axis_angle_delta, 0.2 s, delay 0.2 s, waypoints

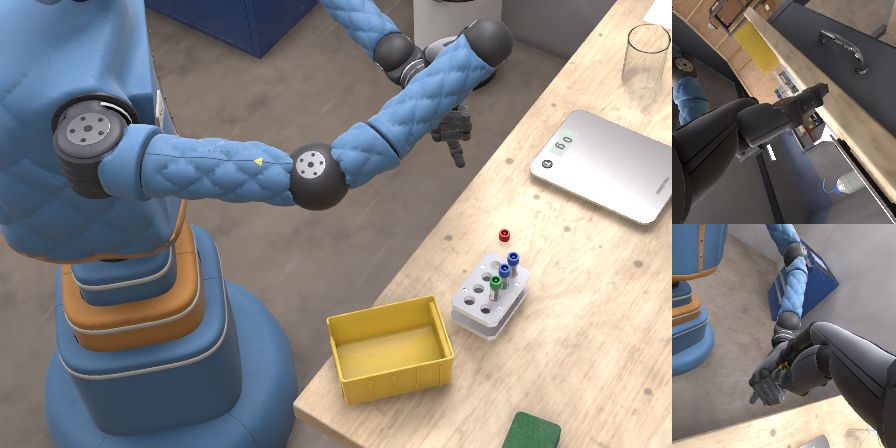R 600 -158 146, 1 1 -100, -20 98 1, 5, tips 21 38 122, 25 60 125, 6 59 125, -14 43 56. L 666 -182 79, 86 -52 1, 52 86 -1, 0, tips 104 -55 75, 25 -44 54, 6 -43 51, -14 -43 54. Camera 315 -1375 1409, 5 62 -78, 98 -17 -7

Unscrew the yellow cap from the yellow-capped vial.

right position: 0.1 0.2 0.0; rotation: -0.70 0.70 -0.16 0.5; gripper: 0.0; thumb: 0.0 2.6 -1.3; index: -0.1 -1.9 -0.8; middle: 0.0 -1.8 -0.8; ring: 0.0 -0.1 0.0
left position: 0.1 0.1 0.0; rotation: -0.29 0.33 -0.90 1.1; thumb: 0.0 0.0 0.0; index: 0.0 -0.2 0.0; middle: 0.0 -0.2 -0.1; ring: 0.0 -0.1 -0.2
